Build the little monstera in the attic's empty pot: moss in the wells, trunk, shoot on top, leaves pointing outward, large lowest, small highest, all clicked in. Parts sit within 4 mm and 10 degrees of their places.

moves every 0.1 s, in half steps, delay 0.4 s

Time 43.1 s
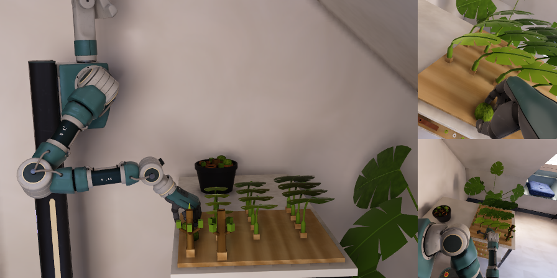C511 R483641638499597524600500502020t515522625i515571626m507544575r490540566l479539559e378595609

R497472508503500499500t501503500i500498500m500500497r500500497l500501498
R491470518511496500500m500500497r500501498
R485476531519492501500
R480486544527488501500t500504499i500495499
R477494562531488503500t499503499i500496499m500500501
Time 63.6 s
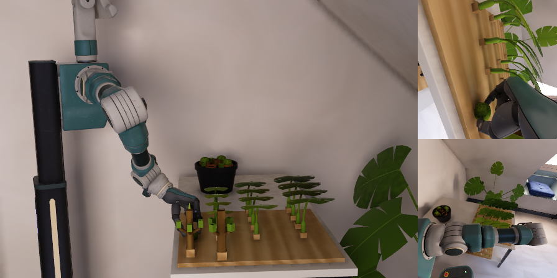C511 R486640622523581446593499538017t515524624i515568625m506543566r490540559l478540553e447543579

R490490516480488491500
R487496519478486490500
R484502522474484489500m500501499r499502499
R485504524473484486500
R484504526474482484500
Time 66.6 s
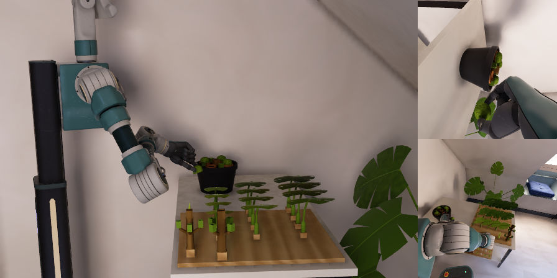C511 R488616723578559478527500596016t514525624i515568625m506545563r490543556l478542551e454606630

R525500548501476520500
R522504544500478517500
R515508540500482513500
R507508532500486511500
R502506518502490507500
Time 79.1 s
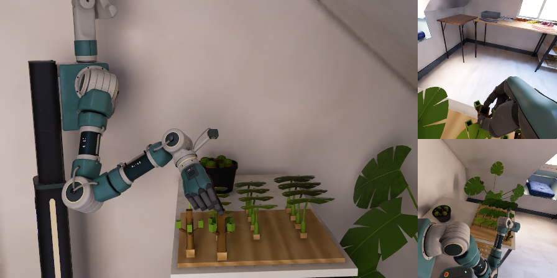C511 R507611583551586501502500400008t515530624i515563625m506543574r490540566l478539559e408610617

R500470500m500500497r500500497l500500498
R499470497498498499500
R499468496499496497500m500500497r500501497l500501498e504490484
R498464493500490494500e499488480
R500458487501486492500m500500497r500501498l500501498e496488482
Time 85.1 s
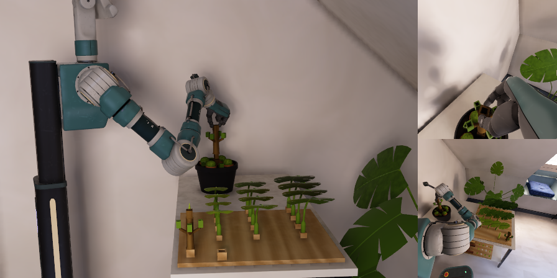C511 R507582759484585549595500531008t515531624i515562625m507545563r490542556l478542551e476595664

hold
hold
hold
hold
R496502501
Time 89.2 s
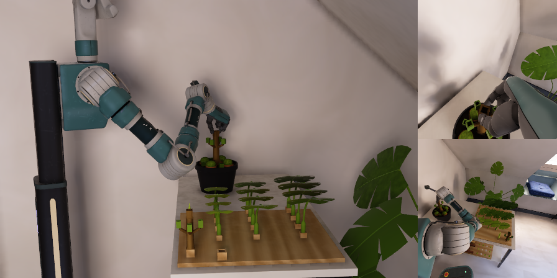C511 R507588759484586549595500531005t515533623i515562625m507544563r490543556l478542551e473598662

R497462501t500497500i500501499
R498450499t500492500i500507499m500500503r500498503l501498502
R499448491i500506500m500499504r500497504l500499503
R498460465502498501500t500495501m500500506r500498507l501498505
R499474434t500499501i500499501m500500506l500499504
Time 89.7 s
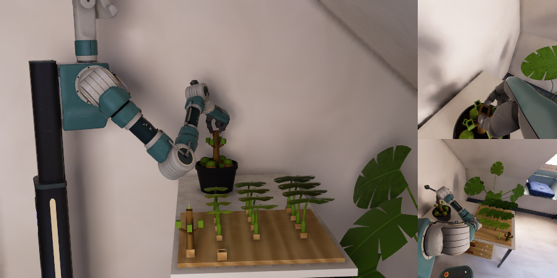C511 R507586759484585550595500531010t515530624i515565626m507544563r490543556l478542551e475595663

R500492406504498501500i500498500m499500506r500500504
R501504394504496501500m500499504l500500502
R500512389504496501500m500500502r500500502
R497516390504496501500m500500502r500500502l500500502
R497518390
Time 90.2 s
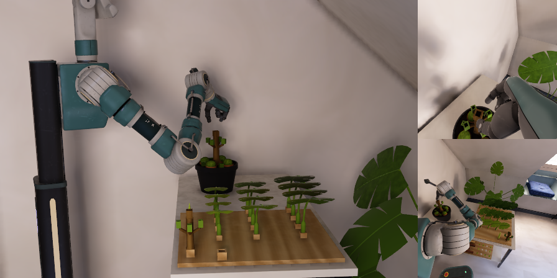C511 R507576752484585550595499532020t515523624i515571626m507544569r490540563l479540556e478593660

R496520390502498501500l501500501
R495520392502498501500
R492522393502498501500
R492522393502500501500l500499500
R490522392
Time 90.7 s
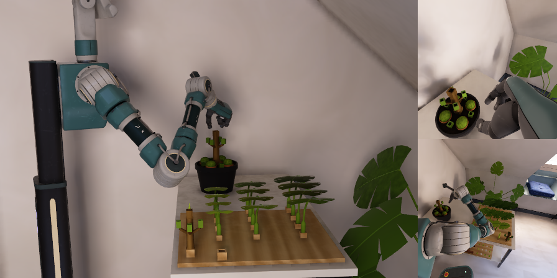C511 R507578720482583553594499534018t515524625i515570625m506543574r490540566l478540559e466597628

R488522393501502503500e413492430
R486522393499504502500e409498446
R483522394500506500500e406502461
R482522393498506499500e408506473
R482524393498506499500
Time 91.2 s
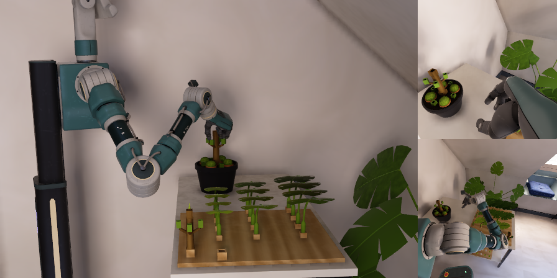C511 R506583694481582554594499534018t515524625i515570625m506543574r490540566l479539559e450595608

R481524395498508499500
R479524394497510501500
R477522394496510501500
R475522393496510501500
R475524395496510499500
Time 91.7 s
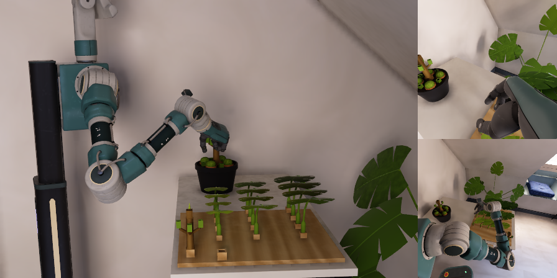C511 R502588666484582555595498530018t515524625i515570625m506543574r490540566l479539559e427596598

R475524395496510499500
R476522396496512501500
R475522395497512501500
R474522397496512501500
R474524397496512501500
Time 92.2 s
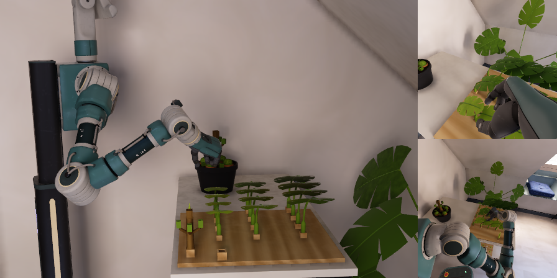C511 R497594638490583554598498521018t515524625i515570625m506543574r490540566l479539559e408597599

R475522399496510501500
R475520406496510501500
R477516417496510501500
R483514436496508499500
R489510454498506499500
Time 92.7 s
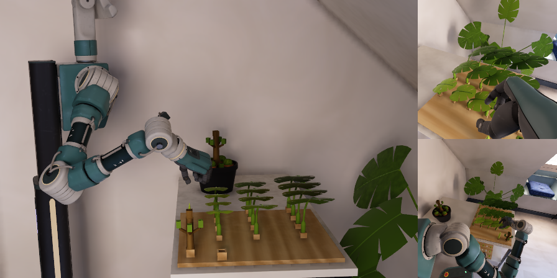C511 R490599610496585553599499510018t515524625i515570625m506543574r490540566l479539559e398596599

R494506476
R496502492
R499502502
hold
hold
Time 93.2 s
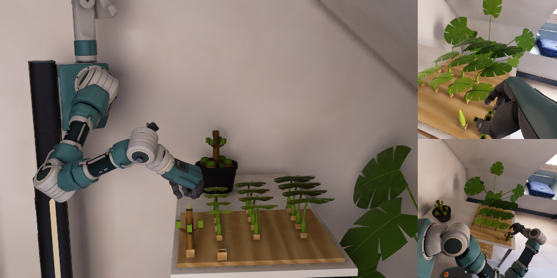C511 R486603589500586551600498503018t515524625i515570625m506543574r490540566l479539559e395594598

hold
R501500503
R503500503
hold
R501502503
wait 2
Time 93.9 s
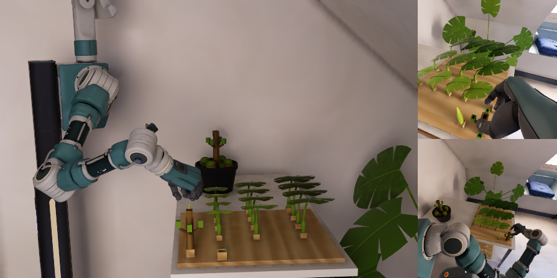C511 R485603588500586551600499502018t515524625i515570625m506543574r490540566l479539559e395593598

R499514502498500499500
R500526500
R500534500
R500536500499502502500
R500532500
R500524500
R499514502498500499500
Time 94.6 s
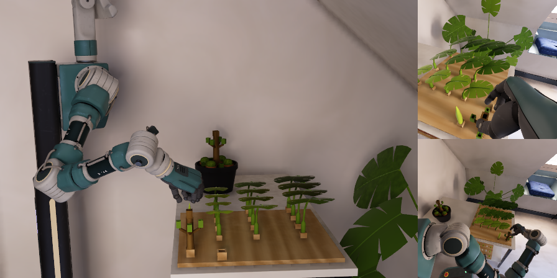C511 R486606588500586550600498502018t515524625i515570625m506543574r490540566l479539559e395594599

hold
hold
Rt500504500i500498500
Rt500506500i500495500
Rt500506500
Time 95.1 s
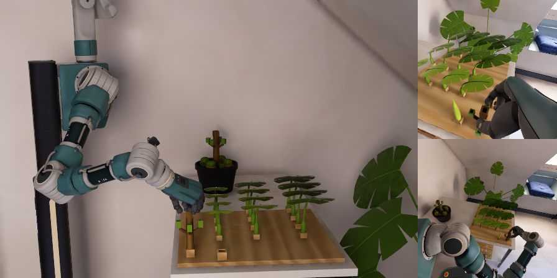C511 R486613588500587550600499502018t515524625i515570625m506543574r490540566l479539559e394596601

Rt500505500i500495500
Rt500505500i500495500
Rt500505500i500495500
Rt500505500i501495500
Rt500502499i500497499
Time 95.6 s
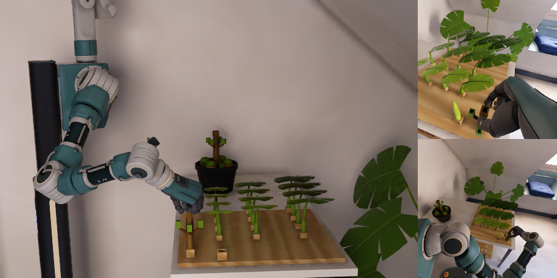C511 R486613588500587550600499502011t515529625i515566625m506543574r490540566l479539559e394596601

Rt500506498i501493498m500500498r500500498l500501499
Rt500509497i501491497m500500497r500500497l501500497
R499500502m500500497r500500497l501501497
R499490502t501510497i501491497m500500497r500500497
R499478502m500500497r500500497l501501498
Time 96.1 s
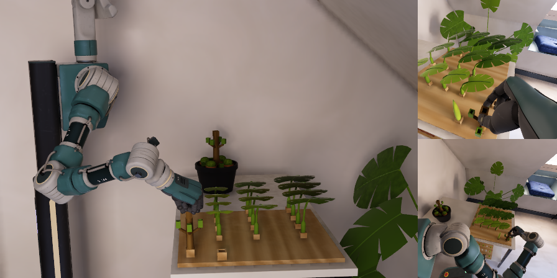C511 R486612588500587550600499502005t515533625i515562626m506543575r490540566l479539559e394596601

R499470502m500500497r500500497l500500498
R499468502m500500497r500500497l500500498
R497464508500496500500
R493458519502492501500m500500497r500501497l500501498
R487450536501484503500
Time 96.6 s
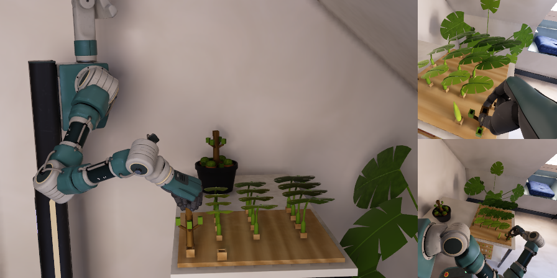C511 R486610588500587550600499502004t515534624i515561625m506544570r490540561l479540555e394595600

R481444551501478504500m500500497l500501498
R481444563501474504500
R484450567501472503500m500501498r500501499l500501499
R489456564502474501500
R494464562500476500500
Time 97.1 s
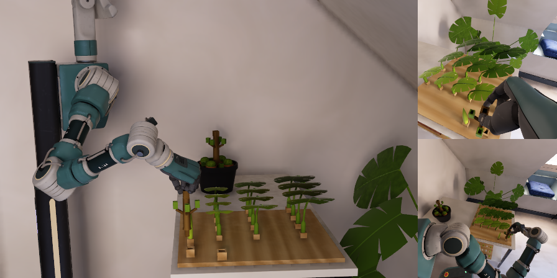C511 R484598593495587550600500510004t515534624i515561625m507544566r490541558l478541552e395592597

R502466569498474499500m500500499r499501499
R507468579499470497500
R515468593498468493500
R518472602499466491500
R520476608502466490500
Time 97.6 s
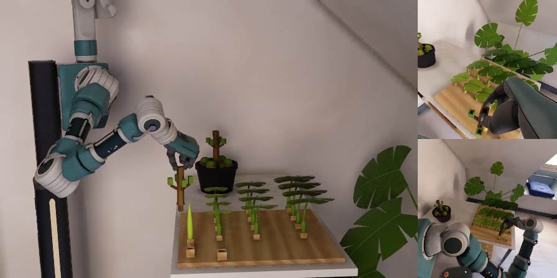C511 R480586609483587547595501532004t515534624i515561625m507545563r490542557l478542551e398589593

R520482608503468491500
R522484608503470492500
R522484610505470493500
R520482609507472494500
R520478609508474496500
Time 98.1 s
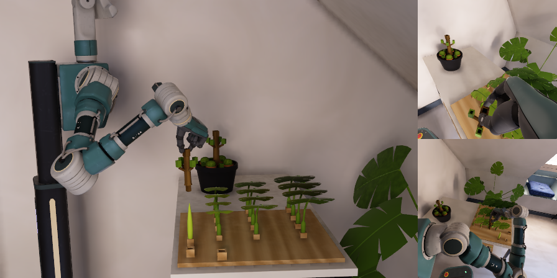C511 R485578636475589539579496561004t515534624i515561625m507545563r490542556l478542551e414585588

R520476608509476499500
R520476601508478501500e587416483
R513482575506484500500
R508488548504492501500
R505492532504494501500
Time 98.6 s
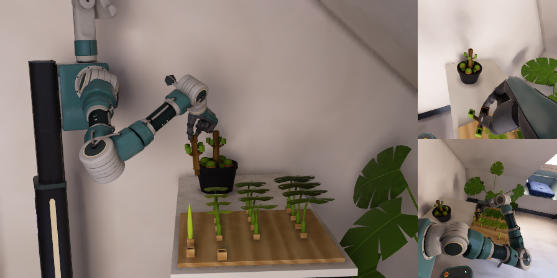C511 R489573664468588535561490579004t515534624i515561625m507545563r490542556l478542551e435573583

R506492530502494501500e525452494
R504492531503494499500e524436494
R504492531502496501500e525432496
R504494529502496501500e525458503
R507492532502494501500e536512519
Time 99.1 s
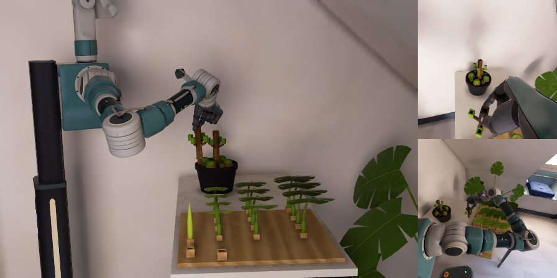C511 R491569677463586534552489584004t515534624i515561625m507545563r490542556l478542551e446559581

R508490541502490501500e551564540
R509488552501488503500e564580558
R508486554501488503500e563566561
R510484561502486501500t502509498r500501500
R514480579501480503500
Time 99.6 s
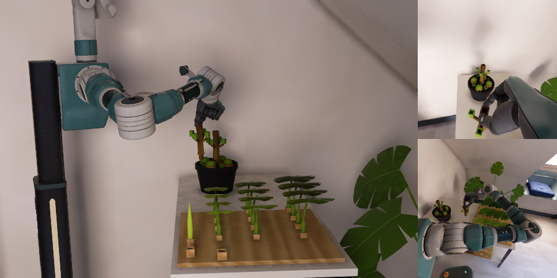C511 R493567684461586533548488587004t515534624i515561625m507545563r490542556l478542551e453549582

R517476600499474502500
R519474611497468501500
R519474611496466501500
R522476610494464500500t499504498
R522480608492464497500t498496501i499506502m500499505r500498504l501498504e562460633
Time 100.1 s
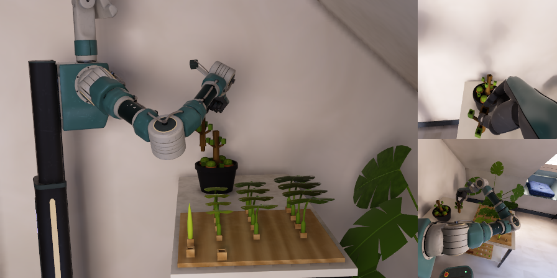C511 R496563701454584528535488593005t516533625i515561625m507545563r490543556l478542551e472565601

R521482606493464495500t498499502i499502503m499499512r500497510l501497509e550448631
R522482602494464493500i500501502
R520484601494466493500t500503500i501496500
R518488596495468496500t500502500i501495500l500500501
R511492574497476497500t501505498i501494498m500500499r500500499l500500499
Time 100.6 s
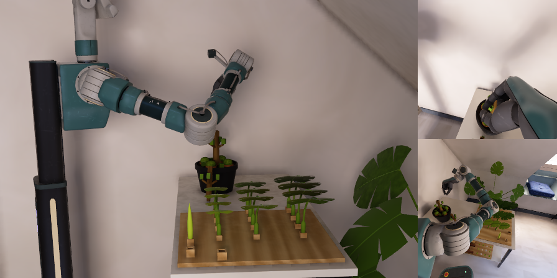C511 R502556732448585505500494600000t515539624i516558625m507543568r490541561l479540555e496560645

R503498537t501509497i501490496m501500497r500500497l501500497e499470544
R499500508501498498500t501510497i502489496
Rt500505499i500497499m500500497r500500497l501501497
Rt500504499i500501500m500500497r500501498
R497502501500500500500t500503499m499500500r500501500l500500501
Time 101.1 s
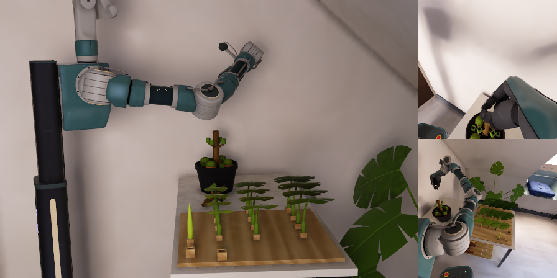C511 R506553751451587489476499597000t515541624i517552626m506544574r490540565l478539559e498549671

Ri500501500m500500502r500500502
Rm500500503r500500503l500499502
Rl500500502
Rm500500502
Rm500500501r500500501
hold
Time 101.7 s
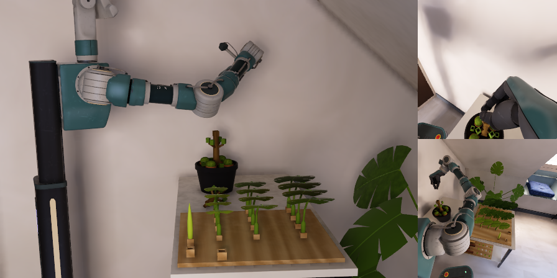C511 R507553751451587489476498597000t515539625i517550625m506544571r490541563l479539557e498548672

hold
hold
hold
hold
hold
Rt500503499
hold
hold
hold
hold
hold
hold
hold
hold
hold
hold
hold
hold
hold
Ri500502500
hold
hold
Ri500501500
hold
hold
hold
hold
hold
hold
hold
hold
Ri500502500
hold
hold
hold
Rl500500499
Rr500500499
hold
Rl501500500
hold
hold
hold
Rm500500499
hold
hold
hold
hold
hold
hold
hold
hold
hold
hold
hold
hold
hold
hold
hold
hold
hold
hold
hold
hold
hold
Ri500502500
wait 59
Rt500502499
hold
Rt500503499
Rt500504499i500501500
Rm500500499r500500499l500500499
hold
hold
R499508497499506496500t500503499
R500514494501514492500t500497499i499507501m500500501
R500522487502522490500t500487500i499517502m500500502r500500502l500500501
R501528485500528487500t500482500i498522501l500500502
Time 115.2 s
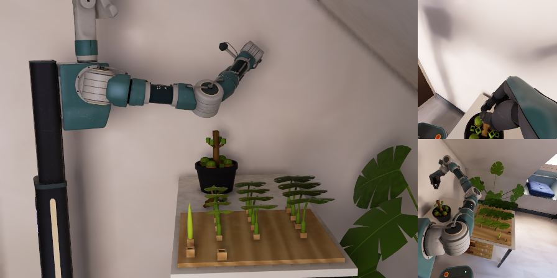C511 R507553751451587489476498597000t514539624i518551625m506544572r490540564l479539558e498548672

R504536484497532486500m500500502r500500502
R506540483491534488500t500493500i499509498m500500501
R507542486486534493500
R507542488479534499500t500501500i499501499
R507540492475530504500
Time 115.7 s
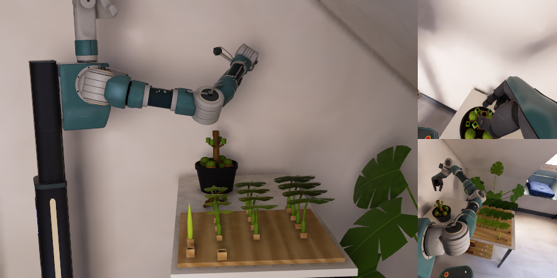C511 R508558749458591497493500600015t514525624i516566628m506544574r490540565l478539559e498552664

R507538492473526509500
R508536495472524513500
R508536495469522514500
R507536494469522514500
R507536494470522512500t500501500
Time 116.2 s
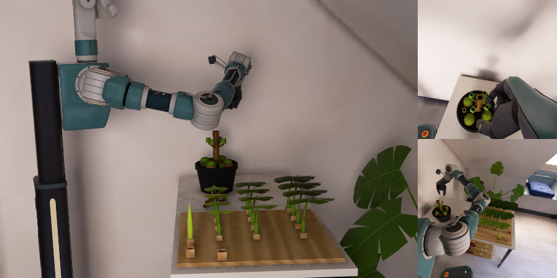C511 R511569745457590493523519595020t514522624i515572626m506544574r490540566l478539560e498555656

R507536492468520512500
R509536493468520512500
R510540491469522510500
R509544486468522505500
R508546484467524503500
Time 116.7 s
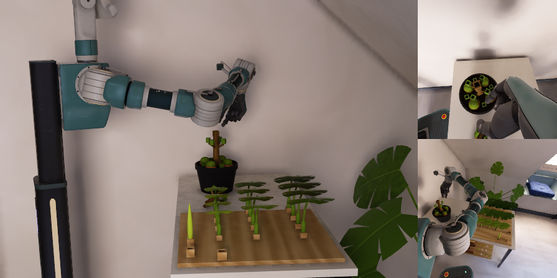C511 R513578743443580479537547580020t515523624i515572626m506544574r490540566l478539560e498553662

R509548482468524499500e500496513
R510550478470524495500
R511548474470526493500
R512548473474528490500
R510548472478528485500
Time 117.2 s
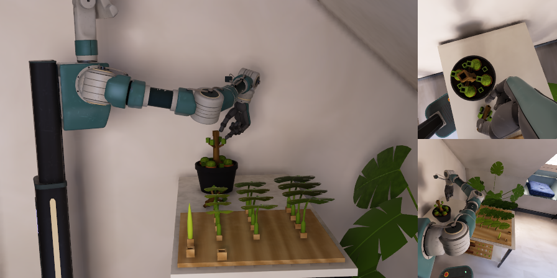C511 R515588739434569471547568557020t515523624i515572626m506544574r490540566l478539560e498553666

R511546470479528482500
R509546469477526481500
R510544472476528483500
R510544472477530487500
R511544474479532494500
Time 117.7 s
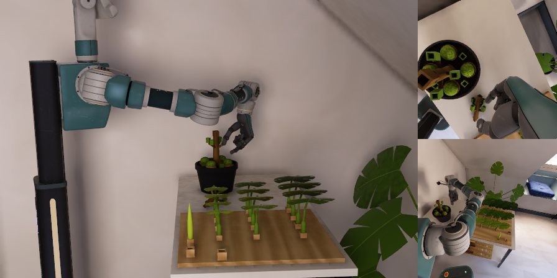C511 R519602731433569472565573523020t515523624i515572626m506544574r490540566l478539560e498555665

R508542477479532499500
R507538481480530501500
R507532486485528501500
R506524489489522502500
R503518492492516504500
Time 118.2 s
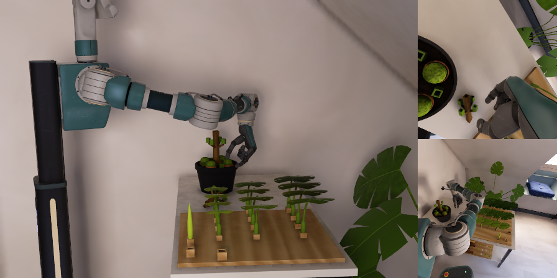C511 R522612725432570476573568493020t515523624i515572626m506544574r490540566l478539560e497557664

R499512497496508501500
R498504499498504499500
hold
R498500499
hold
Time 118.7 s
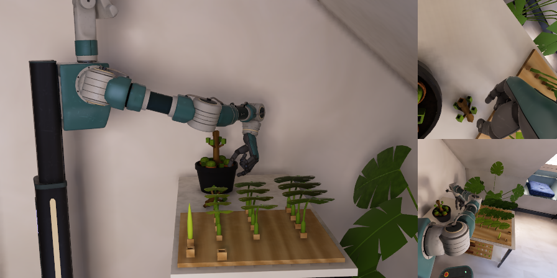C511 R524619722426565483567568471020t515523624i515572626m506544574r490540566l478539560e496560669

hold
hold
R496500499
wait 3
R493518506503500499500
R492534510e494510504
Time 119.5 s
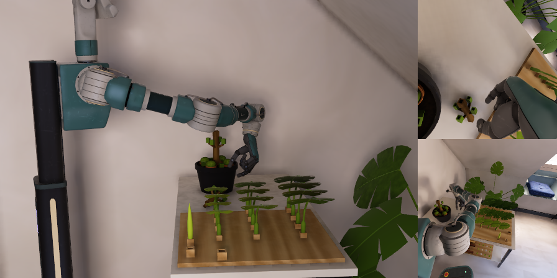C511 R524619722427566483567568470020t515523624i515572626m506544574r490540566l478539560e496560668

R491544512505502498500e494514504
R491544512505502498500
R481544510
R473542509503500499500
R469538508
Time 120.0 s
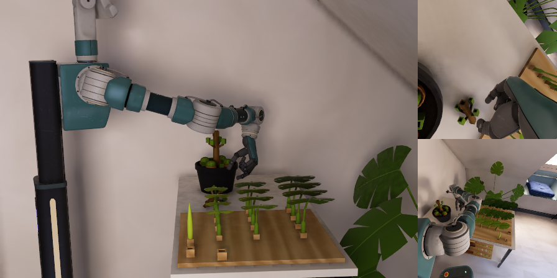C511 R523622722427566484568568471020t515523624i515572626m506544574r490540566l478539560e495562668

R468536505
R470530506
R475524504
R486514503
hold
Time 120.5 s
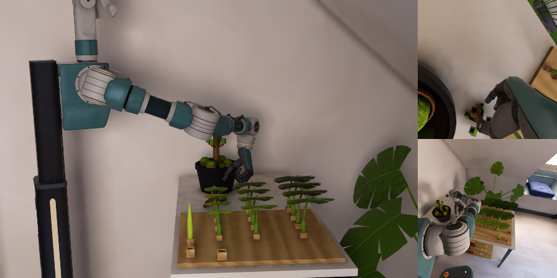C511 R518634725427567487568568473020t515523624i515572626m506544574r490540566l478539560e493568668

R497500501
Rt500502500i500499500
R498500499t500504500i500497500
Rt500504500
Rt500504500i500497500
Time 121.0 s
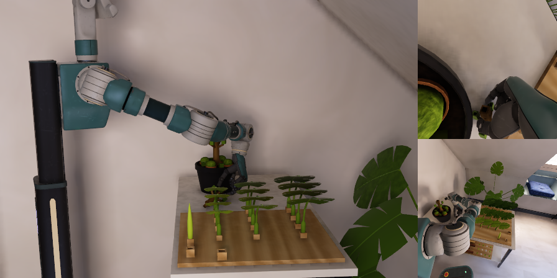C511 R514638726427567487568568473019t515524624i515572626m506544574r490540566l478539560e492570668

Rt500504500i500496500
hold
Rt500503500i500496500
Rt500503500i500496500
Rt500503500i500496500
Rt500504500i500496500
Rt500504500i500496500
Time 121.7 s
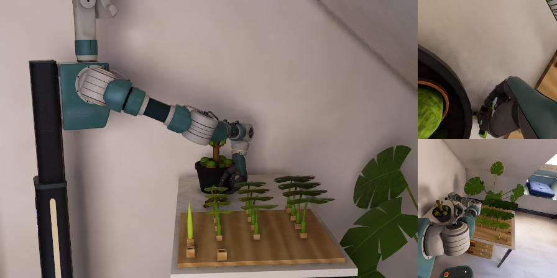C511 R514638726427567487568568473009t515531624i515566626m506543574r490540566l478539560e492570667

Rt500502499i500497499
Rt501509497i502490497m500500498r500500498l501500498
Rt502516494i503483493m500500497r500500497
Rt502519493i503481493m500500497l501500497
Ri503481493m500500497r500500497
Rm500500497r500500497l500500498
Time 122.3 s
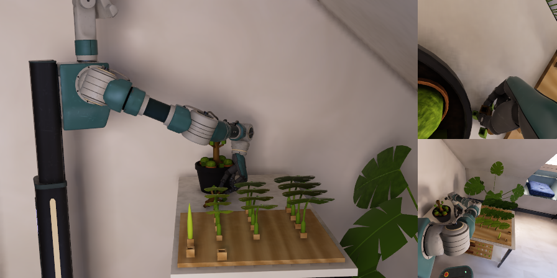C511 R514638726427567487568568473005t515533624i515562626m506544574r490540566l478539559e492570667

R497496501i503481493m500500497r500500497l500500498
R497492501m500500497r500500497l500500498
R500488500
R498484499m500500497r500501497l500501498
R497478501
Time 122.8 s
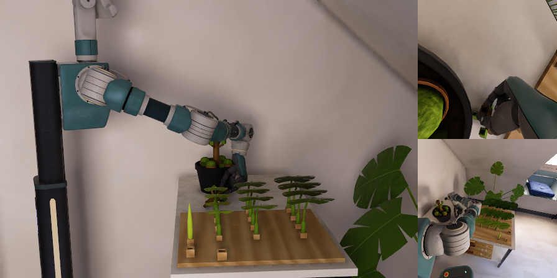C511 R514637726427567487568568473003t515535624i516561625m506544569r490540561l479539555e492570667

R497474501m500500497l500501498
R497472501m500500497r499501498
R497472501
R497482501m500501499r500501499l500501499
hold
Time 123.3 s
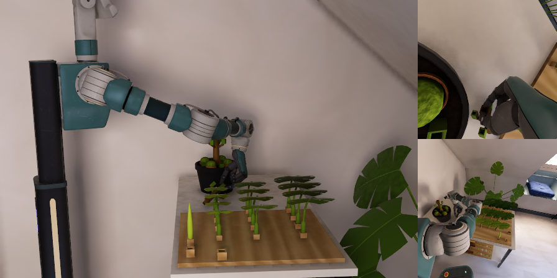C511 R514633726427568487568568473003t515535624i515561625m507544565r490541557l478541552e493568666

hold
hold
R498480499e507484494
R499456502503498497500
R499430508509492493500
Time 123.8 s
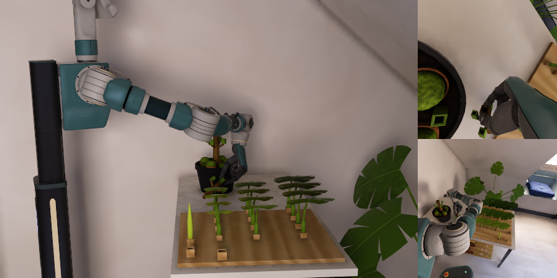C511 R514629726427567487568568473003t515535624i515561625m507545563r490542556l478542551e494567665

R496416518517488489500
R493408531523486485500
R488408545527486480500
R487412548528488476500
R489418541529490474500e508470479
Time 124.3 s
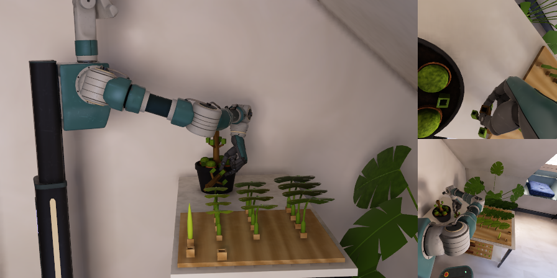C511 R514618727430570487571567478003t515535624i515561625m507545563r490542556l478542551e495563663

R493422531527492474500e507468475
R495424526527494472500
R494426521527496472500
R494428517527496472500
R493428514527496472500
